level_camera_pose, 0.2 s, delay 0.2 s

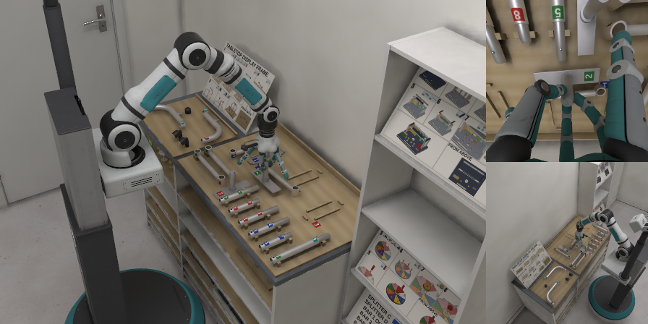R 101 1370 1783, 0 100 0, 43 0 90, 15, tips 0 -13 145, 99 -32 141, 10 13 146, -10 14 146, -100 -33 140. Base. Camera 1488, 0 60 80, 100 -1 0
R525842696500600500543500590015t500500500i500500500m500500500r500500500l500500500 B500500500

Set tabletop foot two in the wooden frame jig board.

R537831700503600497502503600001t500529477i496502502m483477479r518476479l499500500
